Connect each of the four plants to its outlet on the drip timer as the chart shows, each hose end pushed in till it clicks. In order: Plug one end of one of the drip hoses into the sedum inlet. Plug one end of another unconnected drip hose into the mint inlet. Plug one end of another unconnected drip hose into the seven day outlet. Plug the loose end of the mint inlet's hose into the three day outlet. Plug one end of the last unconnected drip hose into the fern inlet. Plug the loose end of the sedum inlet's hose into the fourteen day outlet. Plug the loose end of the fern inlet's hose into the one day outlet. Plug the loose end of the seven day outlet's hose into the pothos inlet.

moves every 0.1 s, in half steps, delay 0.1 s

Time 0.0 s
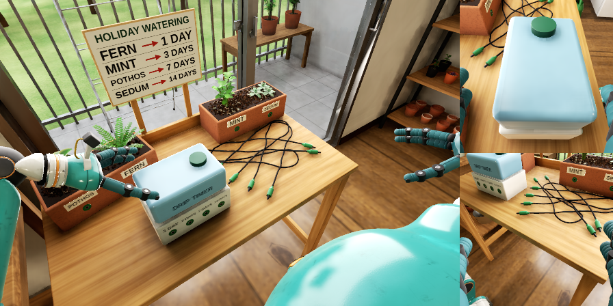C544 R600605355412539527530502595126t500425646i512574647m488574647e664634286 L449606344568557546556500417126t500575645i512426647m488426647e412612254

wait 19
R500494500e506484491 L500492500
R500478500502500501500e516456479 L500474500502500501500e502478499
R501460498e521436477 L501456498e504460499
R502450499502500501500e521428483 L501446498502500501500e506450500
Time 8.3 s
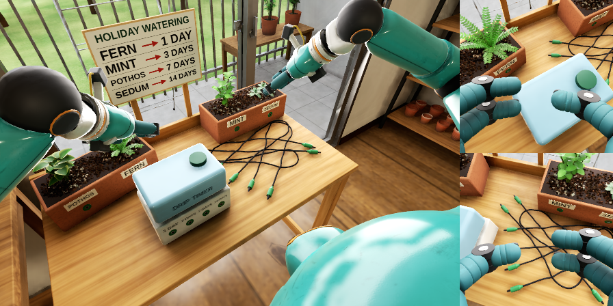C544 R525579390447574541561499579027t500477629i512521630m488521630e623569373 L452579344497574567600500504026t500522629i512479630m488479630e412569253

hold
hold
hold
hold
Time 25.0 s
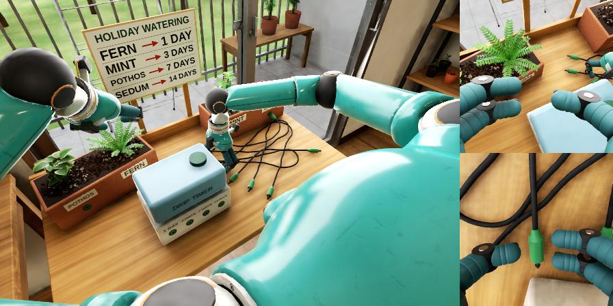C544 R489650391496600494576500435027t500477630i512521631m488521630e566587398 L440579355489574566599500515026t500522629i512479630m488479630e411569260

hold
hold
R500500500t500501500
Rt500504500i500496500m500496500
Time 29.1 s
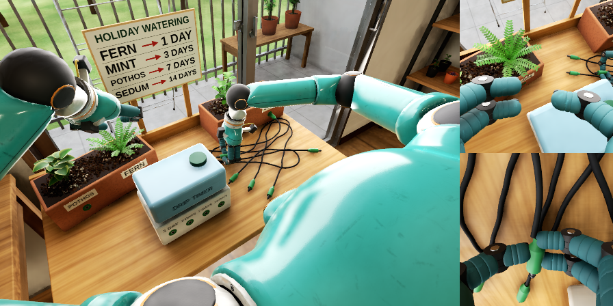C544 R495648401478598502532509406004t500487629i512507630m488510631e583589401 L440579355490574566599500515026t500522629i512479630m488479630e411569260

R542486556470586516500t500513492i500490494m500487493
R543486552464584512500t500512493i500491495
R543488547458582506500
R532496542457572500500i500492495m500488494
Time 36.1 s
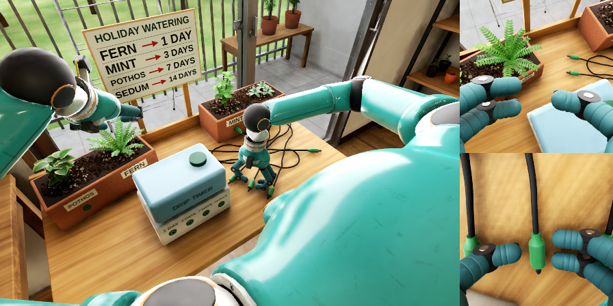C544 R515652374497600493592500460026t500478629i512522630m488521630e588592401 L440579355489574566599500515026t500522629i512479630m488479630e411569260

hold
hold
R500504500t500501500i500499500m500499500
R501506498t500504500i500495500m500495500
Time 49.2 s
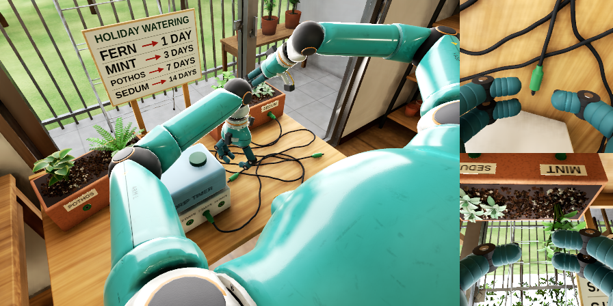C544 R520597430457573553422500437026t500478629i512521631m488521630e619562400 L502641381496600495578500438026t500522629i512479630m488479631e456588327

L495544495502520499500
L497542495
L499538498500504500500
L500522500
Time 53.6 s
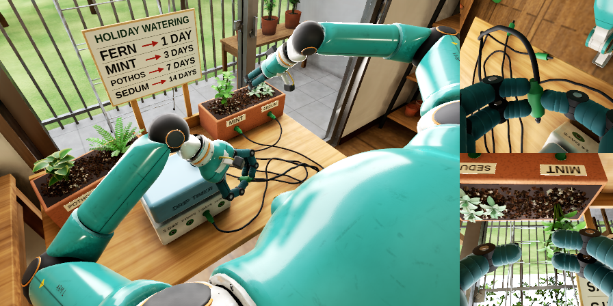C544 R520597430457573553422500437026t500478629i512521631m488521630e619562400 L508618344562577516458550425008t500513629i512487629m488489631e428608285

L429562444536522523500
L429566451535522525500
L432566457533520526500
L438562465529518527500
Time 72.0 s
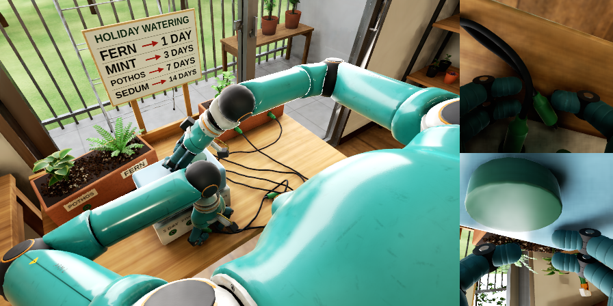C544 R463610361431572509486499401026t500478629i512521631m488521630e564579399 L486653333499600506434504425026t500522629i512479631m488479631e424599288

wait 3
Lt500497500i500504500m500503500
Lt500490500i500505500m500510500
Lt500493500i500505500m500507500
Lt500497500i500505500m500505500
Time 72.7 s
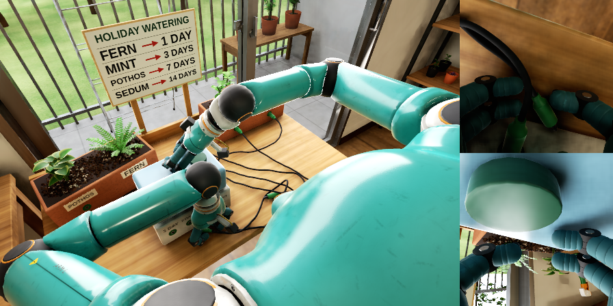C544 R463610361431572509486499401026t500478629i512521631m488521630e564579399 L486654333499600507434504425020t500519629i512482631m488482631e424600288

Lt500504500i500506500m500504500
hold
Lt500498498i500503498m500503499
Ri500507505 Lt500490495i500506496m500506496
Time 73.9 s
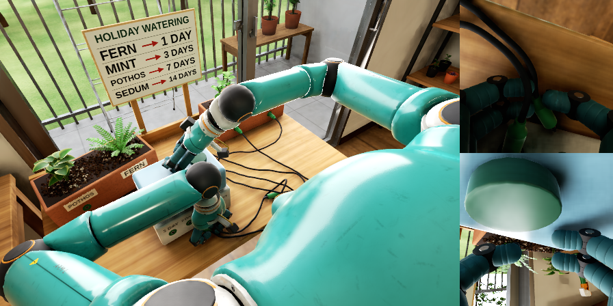C544 R463610361431571509486499401026t500478629i512521631m488521630e564579399 L486654332499600506434504425006t500514629i512490629m488491629e424600288

L501502494i500503499m500504499
L501502496t500496498m500503499
Li500501500
Lt500499501m500501500
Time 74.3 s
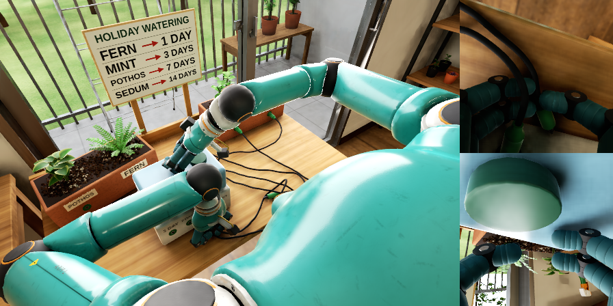C544 R463610361431572509486499401026t500478629i512521631m488521630e564579399 L487654331498600507434504425002t500511628i512491630m488493630e424600288

Ri500507504
Lt500500501
hold
hold
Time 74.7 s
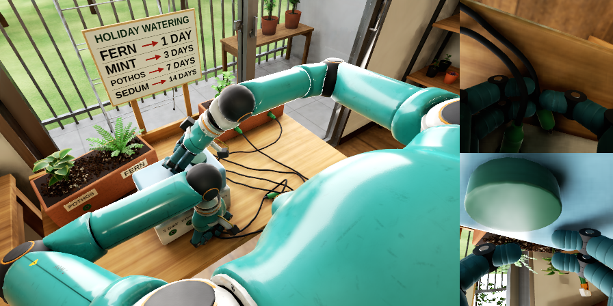C544 R463610361431572509486499401026t500478629i512521630m488521630e564579399 L487653331498600507434504425003t500511629i512490631m488492631e424600288

L500502500t500496498i500504498m500504498
L499502498t500490494i500508495m500508495
Ri500507505 L500502492498502500500t500485490i500513492m500513492
L502500484498506500500t500489494i500509495m500510495
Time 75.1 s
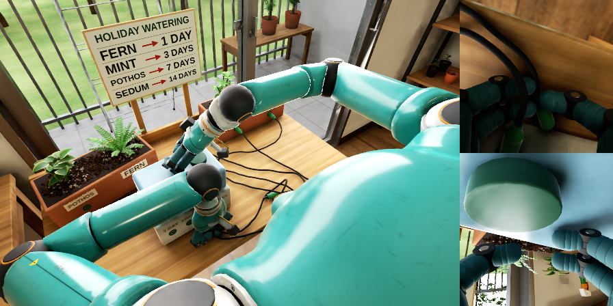C544 R463610361431572509486499401026t500478629i512521630m488521630e564579399 L487654331498600507434504425001t500510628i512492630m488493630e424600288

L500498475498512500500t500494497i500505498m500507497
L495498470494520499500
L487500468492524498500
L479500466492526500500t500493496i500507497m500508496
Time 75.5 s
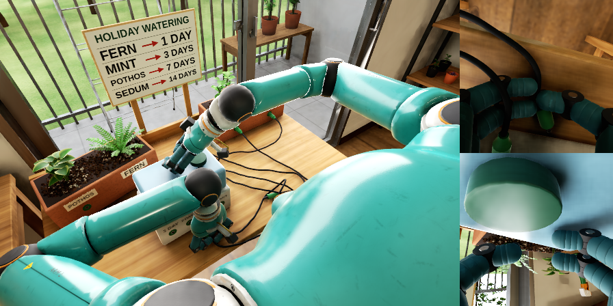C544 R463610361431572509486499401026t500478629i512521630m488521630e564579399 L486653326499600504427502431000t500509628i512493630m488493631e423599285

L473502465494526501500t500491495i500508496m500509495
L470504470496526499500t500490494i500509495m500511494
L471504475498522500500t500488492i500511494m500512493
L475504482500514500500t500487491i500512493m500514492
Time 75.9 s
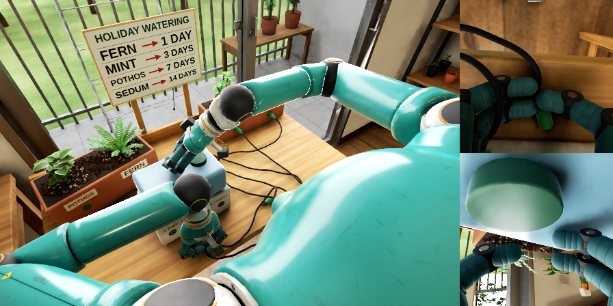C544 R463610361431571509486499401026t500478629i512522630m488521630e564579399 L482653321500600500417500444000t500508629i512493631m488493631e419595279

L484504488502508500500t500486490i500513492m500515491
Li500513492
hold
Lt500486490
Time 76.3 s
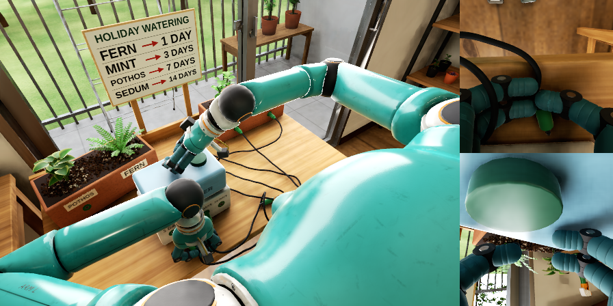C544 R463610361431571509486499401026t500478629i512522630m488521630e564579399 L479654318500600500412500452000t500507629i512493630m488493631e417593276

hold
L495502497
hold
Ri500506505
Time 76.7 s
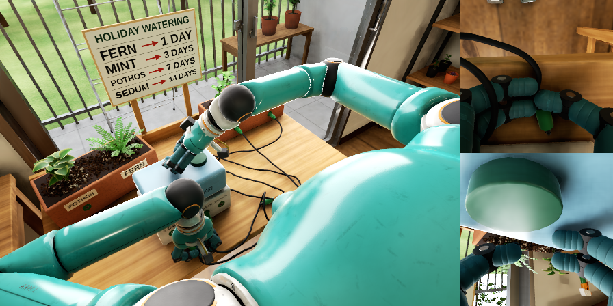C544 R463610361431571509486499401026t500478629i512522630m488521630e564579399 L479654318499600500412500453000t500507629i512493630m488493631e417593276

Lm500516491
hold
hold
L501502502500488500500t500487490m500514491
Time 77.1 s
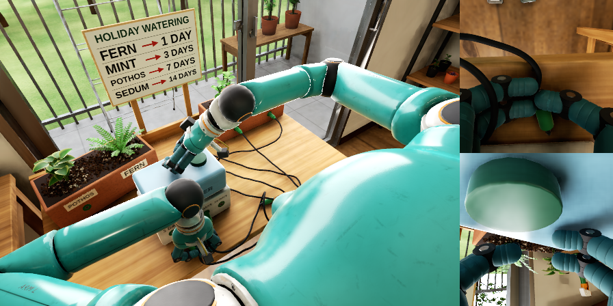C544 R463610361431571509486499401026t500478629i512521630m488521630e564579399 L479654318499600500412500453000t500507629i512493631m488493631e417593276

L504502507500478498500t500495495i500505496m500506495
Ri500506506 L504502507500484498500t500507500i500493499m500493498
Lt500514501i500486500m500489499
Lt500515502i500485500m500486500
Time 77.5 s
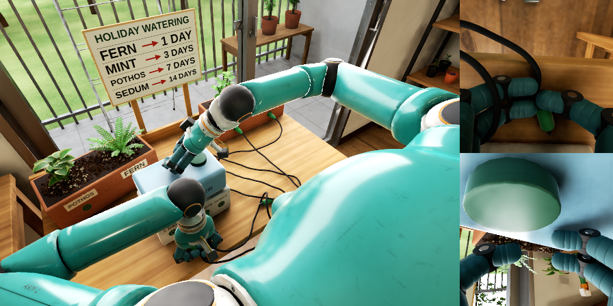C544 R463610361431572509486499401026t500478629i512521630m488521630e563579399 L480654318500600500417500444000t500509628i512492630m488493630e418594277

Lm500486501
Lt500504500i500496500m500488501
Ri500508505
Lm500495500
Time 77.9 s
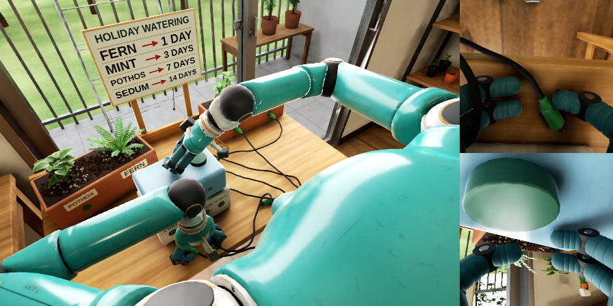C544 R463610361431572509487499401026t500478629i512520631m488521630e564579399 L480654319500600500417500444028t500523630i512478630m488478630e418595277

Lt500499500
Lm500499500
Lm500501500
Ri500508505 Lm500502500
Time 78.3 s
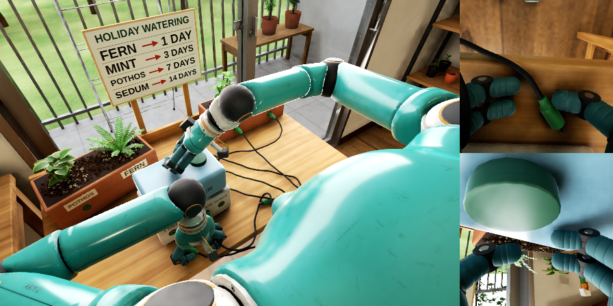C544 R463610361431572509487499401026t500478629i512521631m488521630e564579399 L480654319500600500417500444029t500522630i512478630m488474630e418595277

L497498503500494500500t500507500i500494500m500495500
L496498501500490500500
L496500499500488500500i500494500m500493500
L498500501
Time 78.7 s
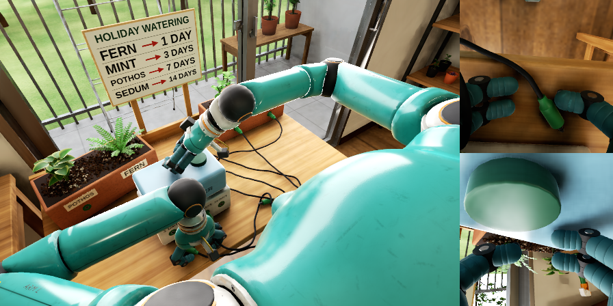C544 R463610361431571509487499401026t500478629i512521631m488521630e564579399 L480654318499600500419500442036t500527630i512475630m488472630e418595276

Ri500508504 Lm500498500
hold
Lm500501500
hold
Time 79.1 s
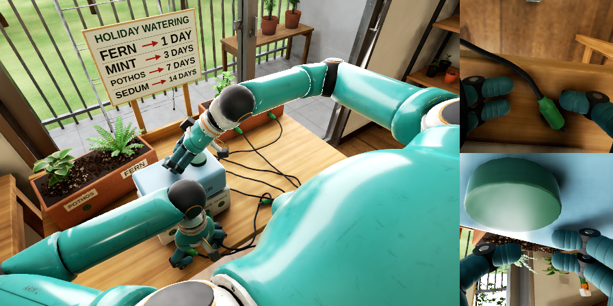C544 R463610361431572509486499401026t500478629i512521631m488521630e564579399 L480654318499600500420499440042t500529629i512472630m488469630e418595276

Ri500508505 Lm500502500
L499492506502498500500
L501480506505498503500m500502500
L508476510507498504500
L520482519
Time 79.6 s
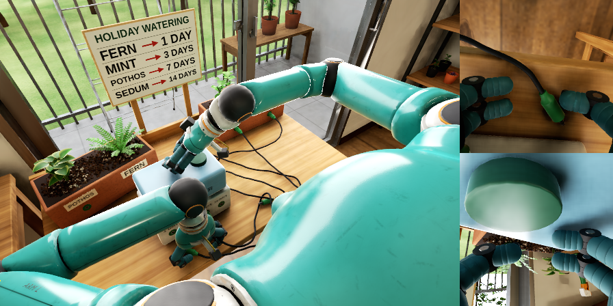C544 R463610361431572509486499401026t500478629i512521630m488521630e564579399 L480651318497600502421499439041t500529630i512472630m488471631e418594277

L530490528502498500500
L535496533500492500500
L535494533500482498500
L528488531503472495500
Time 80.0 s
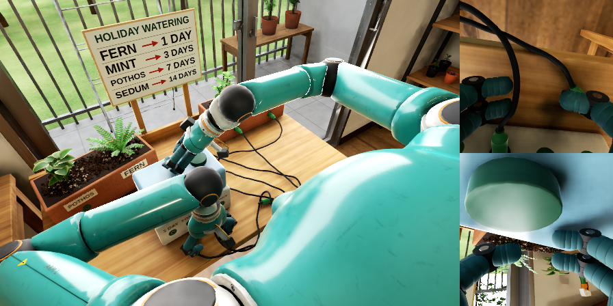C544 R463610361431572509486499401026t500478629i512522630m488521630e564579399 L487649325496600504423500436040t500529630i512472630m488472631e422596286

L515478522505470495500
L504464509503474497500e499480514
L498464501500484498500e493466513
L496480499500492500500
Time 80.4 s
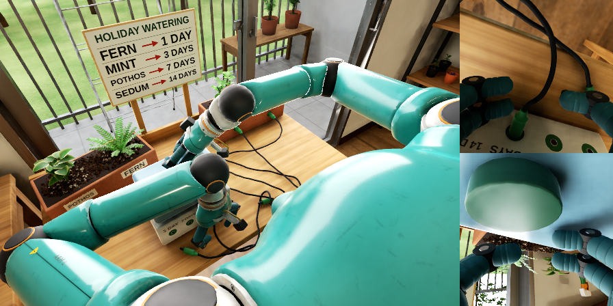C544 R463610361431572509486499401026t500478629i512521630m488521630e564579399 L490644328498600506436503423040t500529630i512472630m488472631e425596292

Ri500507505
hold
hold
L487496493500496502500t500495500i500505500m500505500
L473494483498488501500
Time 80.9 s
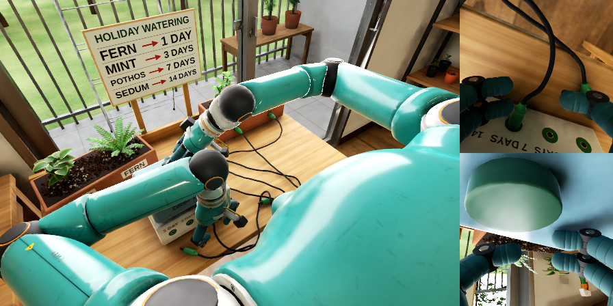C544 R463610361431572509486499401026t500478629i512521630m488521630e564579399 L490642328498600506439503421040t500529630i512472630m488472631e424594293

L459498474497478503500m500505500
L450506468497472505500t500497500i500504500m500504500
L450518470499470504500
L457528473500472502500t500498500
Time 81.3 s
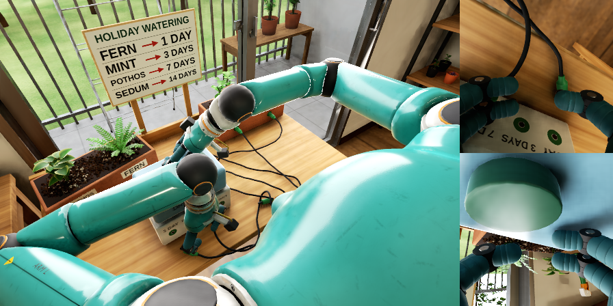C544 R463610361431572509486499401026t500478629i512521630m488521630e564579399 L482641323494600504452500413031t500525630i512477630m488477631e420592285

L469536483498482500500t500500499m500501500
L481540493499490498500t500498498i500503499m500504499
L490528500t500500499i500501500m500501500
Lt500497499i500503499m500502499
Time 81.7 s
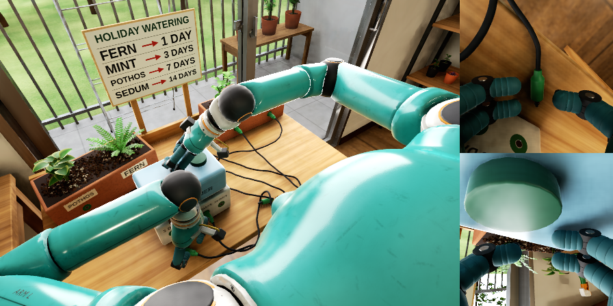C544 R463610361431572509486499401026t500478629i512521630m488521630e564579399 L475648319494600502465500406027t500523629i512479630m488479630e417594275

Lt500500501i500499500m500498500
Li500499501
L498502500m500498501
L500518500500498500500
L500530500
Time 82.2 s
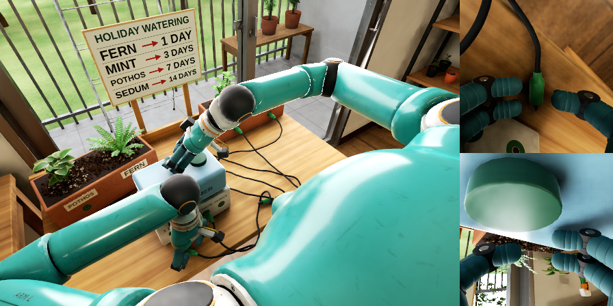C544 R463610361431572509486499401026t500478629i512521630m488521630e564579399 L474650319494600502465500406026t500522629i512479630m488479630e417594274

L500524500
hold
hold
hold
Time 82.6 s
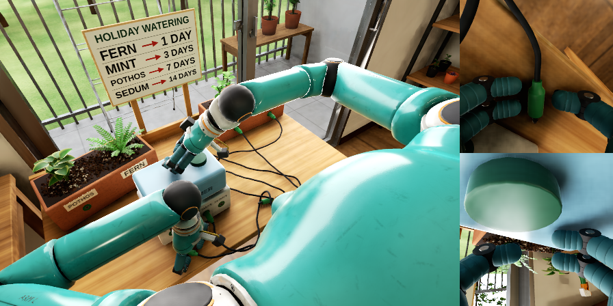C544 R463610361431572509486499401026t500478629i512521630m488521630e564579399 L475654319494600502466500406026t500522629i512479631m488479631e418597273

L500502500500498500500t500494500i500505500m500505500
Ri500507506 L500506500
Li500505500m500505500
L498504500t500497500i500505500m500505500
Lt500498500i500505500m500505500
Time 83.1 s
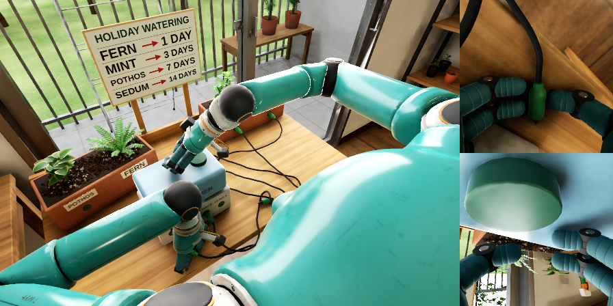C544 R463610361431572509486499401026t500478629i512521631m488521630e564579399 L475654319494600502467500406018t500517629i512483630m488482631e418597273

Lt500498500m500505500
Lt500497500i500504501m500505500
Lt500502500i500501501m500500499
Lt500496497i500503498m500504497
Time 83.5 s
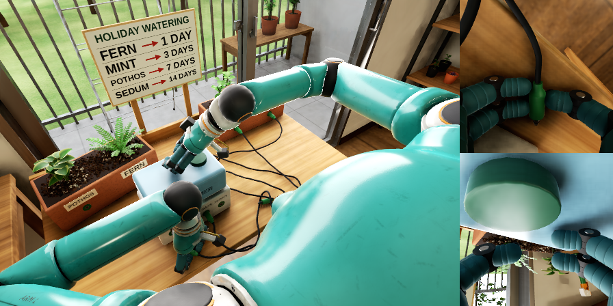C544 R463610361431572509487499401026t500478629i512521631m488521630e564579399 L475655319494600502467500406011t500515629i512488630m488487631e418597273

Lt500490493i500508495m500509494
Ri500508505 Lt500484490i500511493m500513493
Lt500487493i500510495
Lt500491496i500507497m500509496
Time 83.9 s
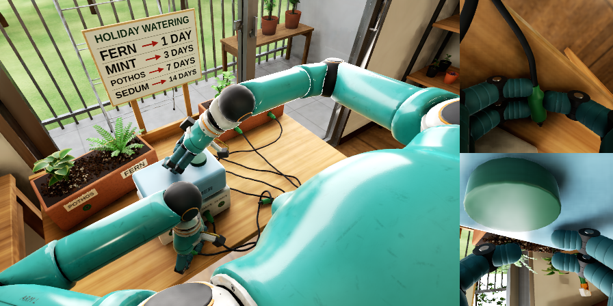C544 R463610361431572509487499401026t500478629i512521631m488521630e564579399 L475655319494600502467500406006t500513627i512491628m488489629e418597273

hold
L500496502502502500500m500510496
L500484502505506497500i500507497
L500478502507510496500
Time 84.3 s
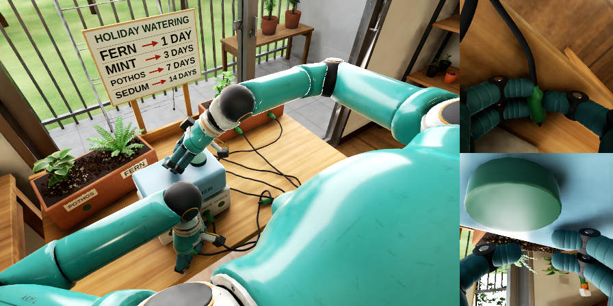C544 R463610361431572509487499401026t500478629i512521631m488521630e564579399 L475654319494600503467500406006t500512628i512491629m488489630e418597273

L500484502507512496500
L501492502507512496500
L501496502507512496500
L500496502507512496500
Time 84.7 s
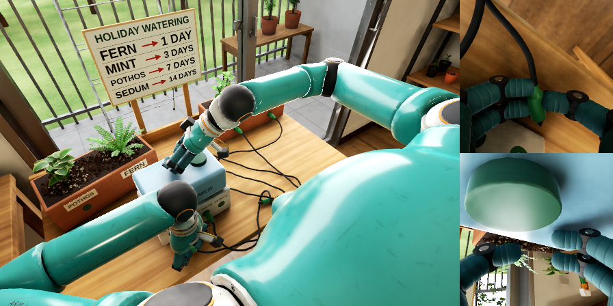C544 R463610361431572509487499401026t500478629i512521631m488521630e564579399 L475651319497600508459507409005t500512628i512491629m488489631e417594270

Ri500508504 L505494505509514496500e505526477
L510494509509516496500e536600459
L501496504507512496500t500489494i500508496m500512494e572650439
L495496503509510496500t500488493i500509495m500513493e596654442
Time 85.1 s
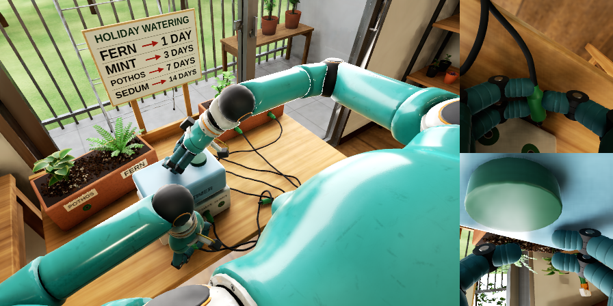C544 R463610361431572509486499401026t500478629i512521630m488521630e564579399 L477650321502599515450514415005t500512628i512491629m488489631e419603264

L494498501507508497500t500486492i500511494m500514492e613642457
Ri500507505 L493502496502504499500m500515492e594598475
L495502495i500511494e546542488
Lt500486492e511510498
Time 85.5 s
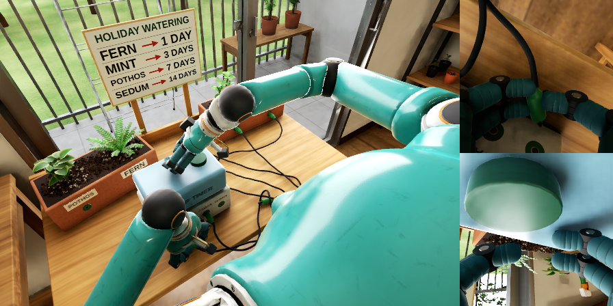C544 R463610361431572509486499401026t500478629i512522630m488521630e564579399 L476649320506598519445519418004t500512628i512493629m488489631e440630255

Lt500488493i500508495m500514492
Lt500490495i500506497m500512494
Lm500513494
hold
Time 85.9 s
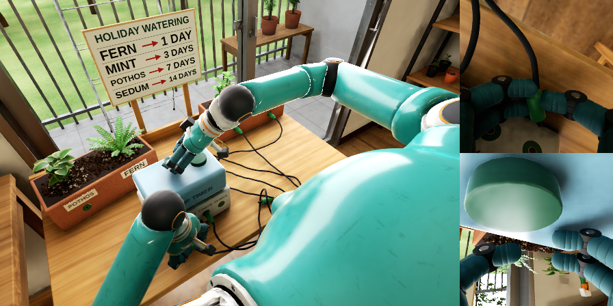C544 R463610361431572509486499401026t500478629i512521630m488521630e564579399 L476649320506598519445519418003t500511628i512494629m488488631e441632254

hold
Ri500507506
hold
hold
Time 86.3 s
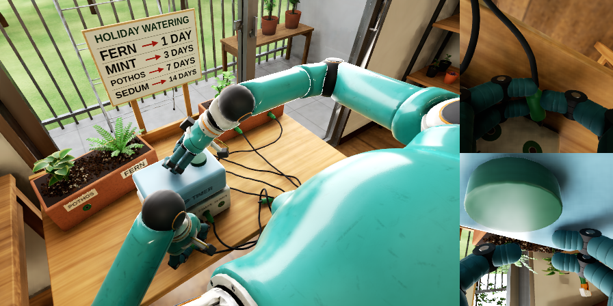C544 R463610361431572509486499401026t500478629i512521630m488521630e564579399 L476649320506598519445519418004t500511628i512493630m488488632e441632255

hold
hold
hold
hold
hold
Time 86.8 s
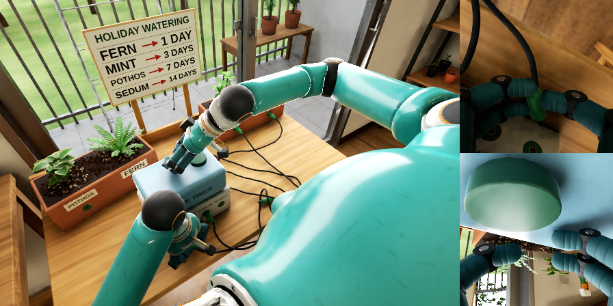C544 R463610361431572509486499401026t500478629i512521631m488521630e564579399 L476649320506598519445519418004t500511628i512493630m488489632e441632255

hold
hold
hold
hold
hold
L498500501
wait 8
